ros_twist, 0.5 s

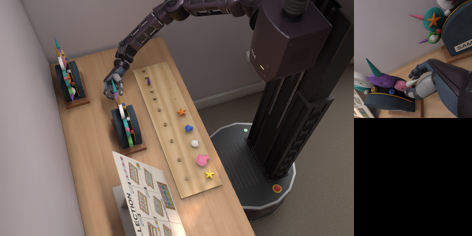R 588 -198 116, 2 97 -23, 96 -8 -27, 24, tips 12 21 104, 20 58 106, 5 58 105, -9 34 52, -19 33 47. Base. Camera 641 646 1215, -18 -51 -84, -94 34 0

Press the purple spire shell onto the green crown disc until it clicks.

twist: {linear: {x: -0.001, y: -0.029, z: 0.007}, angular: {x: 0.00, y: 0.00, z: 0.00}}
gripper: {position: 0.024}
thumb: {thumb_x: 0.000, thumb_y: 0.000, thumb_z: 0.000}
index: {index_x: 0.000, index_y: 0.000, index_z: 0.000}
middle: {middle_x: 0.000, middle_y: 0.000, middle_z: 0.000}
ring: {ring_x: 0.000, ring_y: 0.000, ring_z: 0.005}
little: {little_x: 0.001, little_y: 0.000, little_z: 0.002}
cmd_vel: {linear: {x: 0.000, y: 0.000}, angular: {z: 0.000}}
